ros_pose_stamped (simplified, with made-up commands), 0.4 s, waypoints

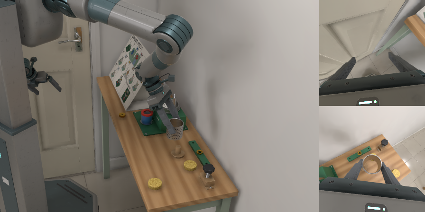R 250 -607 179, 13 -52 -84, -97 -24 0, 67. L 317 284 -11, 58 6 -81, 47 -84 27, 128. Base. Camera -865 -1281 1059, 71 48 -52, 59 -81 5
right_pose: {position: {x: 0.2500, y: -0.6069, z: 0.1792}, orientation: {x: 0.757, y: -0.590, z: 0.222, w: 0.174}}
right_gripper: {position: 0.0675}
left_pose: {position: {x: 0.3168, y: 0.2835, z: -0.0114}, orientation: {x: 0.912, y: 0.274, z: 0.300, w: 0.056}}
left_gripper: {position: 0.1280}
base: {forward: 0.0000, left: 0.0000, turn_left: 0.000}

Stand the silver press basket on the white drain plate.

right_pose: {position: {x: 0.3612, y: -0.5169, z: 0.2481}, orientation: {x: 0.815, y: -0.513, z: 0.227, w: 0.145}}
right_gripper: {position: 0.0634}
left_pose: {position: {x: 0.3171, y: 0.2837, z: -0.0116}, orientation: {x: 0.912, y: 0.274, z: 0.300, w: 0.057}}
base: {forward: 0.0000, left: 0.0001, turn_left: 0.000}
